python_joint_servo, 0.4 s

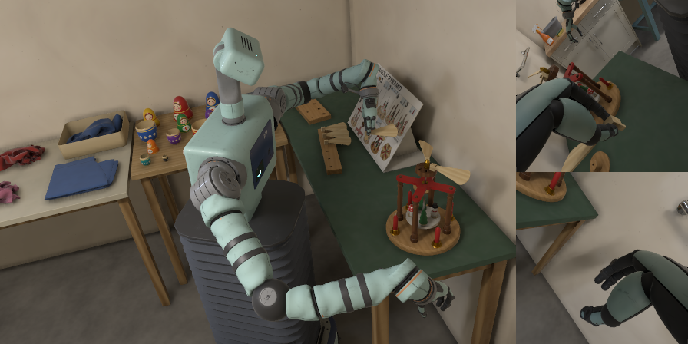R joints 45 50 -28 79 96 -76 -3, 574 -272 942, -1 0 -100, 72 70 0, 35, tips 12 15 104, 18 63 106, 4 63 105. L joints 3 68 19 116 140 -109 -4, 335 364 1043, -7 -3 -100, -40 92 0, 1, tips 13 -29 105, 13 -48 105, 5 -38 53. Torso joints 297. Base. Camera 548 -1029 1897, -35 74 -57, 93 32 -16
right.servo_j([0.781, 0.871, -0.493, 1.381, 1.681, -1.334, -0.047])
right.gripper.move(0.035)
right.move_thumb(0.012, 0.015, 0.104)
right.move_index(0.018, 0.063, 0.106)
right.move_middle(0.004, 0.063, 0.105)
left.servo_j([0.044, 1.182, 0.330, 2.018, 2.435, -1.905, -0.073])
left.gripper.move(0.001)
left.move_thumb(0.013, -0.029, 0.105)
left.move_index(0.013, -0.048, 0.105)
left.move_middle(0.005, -0.038, 0.053)
torso.move(0.297)
base.move(0.000, 0.000, 0.000)

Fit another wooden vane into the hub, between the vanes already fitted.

right.servo_j([0.781, 0.873, -0.492, 1.385, 1.683, -1.335, -0.045])
right.move_thumb(0.013, 0.015, 0.104)
left.servo_j([0.500, 1.249, 0.013, 1.942, 2.421, -1.839, 0.130])
left.gripper.move(0.000)
left.move_thumb(0.014, -0.042, 0.100)
left.move_index(0.015, -0.036, 0.101)
